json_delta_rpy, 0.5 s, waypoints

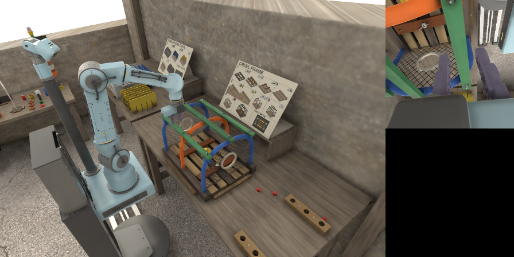R 398 -64 319, 1 1 -100, -100 -1 -1, 32. Base. Camera -8 -912 950, 39 70 -60, 84 -54 -8

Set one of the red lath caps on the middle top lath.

{"arm": {"position": {"x": 0.0, "y": -0.9, "z": -0.1}, "rotation": {"roll": -0.1, "pitch": 0.0, "yaw": 0.0}}, "base": {"forward": 1.0, "left": -83.6, "turn_left": -0.1}}
